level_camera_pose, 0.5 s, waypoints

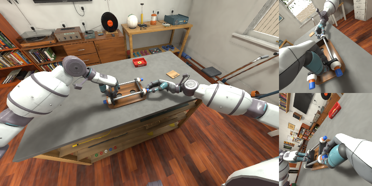R 67 461 422, -92 11 -38, -33 33 89, 10, tips 22 43 153, 34 72 154, 9 74 154. L -173 458 380, 0 100 0, -93 0 -36, 5, tips 19 -40 153, 29 -65 153, 6 -66 152. Camera 520, 0 76 65, 100 0 0
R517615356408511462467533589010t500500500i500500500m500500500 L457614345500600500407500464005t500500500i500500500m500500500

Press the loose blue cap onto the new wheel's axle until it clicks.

R518615356408511462467533588013t500499500i500502500m500502500 L456614345500600500406500465009t500502499i501498500m500498501
